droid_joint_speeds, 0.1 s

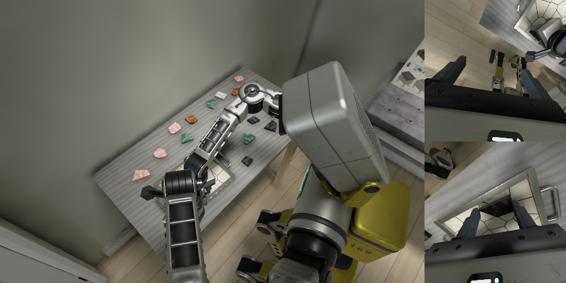R joints 89 3 -104 85 90 -76 -63, 407 55 857, 0 0 -100, 58 81 0, 64. L joints -27 131 46 121 -54 81 -126, 340 218 1081, 0 0 -100, 0 -100 0, 110. Torso joints 395. Base. Camera 179 394 1766, 26 -51 -82, -89 -46 0

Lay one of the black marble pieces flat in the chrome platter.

[0.00, 0.00, 0.00, 0.00, 0.00, 0.00, 0.00, 0.51, 0.00, 0.00, 0.00, 0.00, 0.00, 0.00, 0.00, 0.00, 0.000, 0.000, 0.000, 0.00]
